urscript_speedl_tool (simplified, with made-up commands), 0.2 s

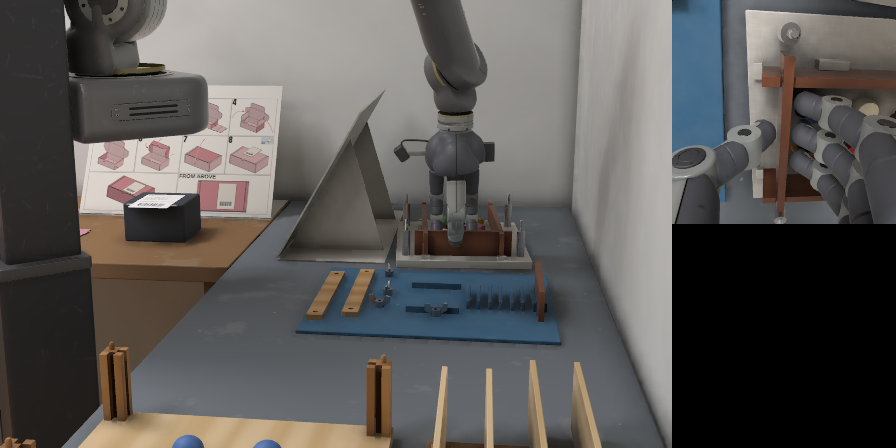R 202 390 1608, 3 100 9, 8 -9 99, 14, tips 0 -20 176, 30 17 179, 0 17 178, -30 18 178. Base. Camera 453, 0 23 97, 100 1 0

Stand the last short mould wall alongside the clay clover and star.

speedl(in_tool([-0.004, 0.002, -0.069, 0.00, 0.00, 0.04]), a=5)
rq_move(232)
set_thumb([0.000, 0.000, 0.000])
set_index([0.000, 0.000, 0.000])
set_middle([0.000, 0.000, 0.000])
set_ring([0.000, 0.000, 0.000])
set_base([0.000, 0.000, 0.00])
